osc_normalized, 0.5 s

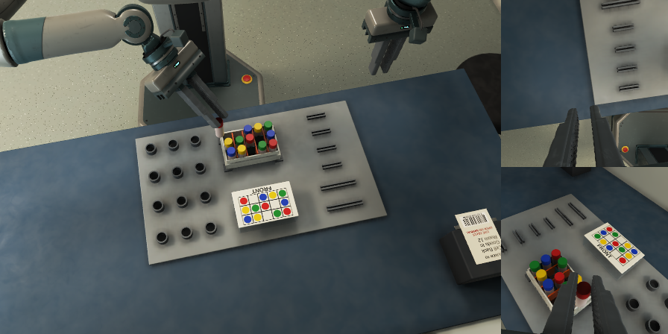R 550 107 977, 43 56 -71, 80 -60 1, 19. L 461 479 1013, -1 0 -100, 14 -99 0, 17. Base. Camera 1053 152 1791, -42 2 -91, 6 100 0

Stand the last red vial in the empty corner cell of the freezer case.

[-0.050, 0.028, -0.256, 0.000, 0.000, 0.000, 1.00, 0.000, 0.000, 0.000, 0.000, 0.000, 0.000, 0.73, 0.000, 0.000, 0.000]
